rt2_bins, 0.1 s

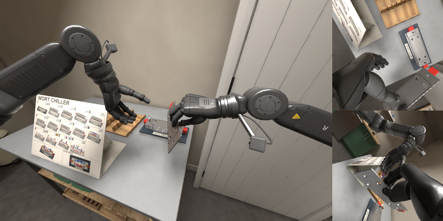R 496 -31 253, 38 48 -79, -3 86 51, 0, tips 15 41 124, 24 53 125, 7 53 125, -10 43 56, -22 42 51. L 544 100 278, 6 -79 -61, -21 -61 76, 84, tips 15 3 124, 21 -96 126, 4 -96 126, -12 -97 122, -28 -98 106. Base. Head 1 18. Camera 208 1 478, 85 1 -52, 1 -100 0

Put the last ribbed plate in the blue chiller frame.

0 132 138 129 130 125 130 254 128 128 128 128 128 128 128 128 128 128 128 128 128 128 128 130 125 125 126 132 134 32 128 128 128 128 128 128 128 128 128 128 128 128 128 128 128 128 128 128 128 128
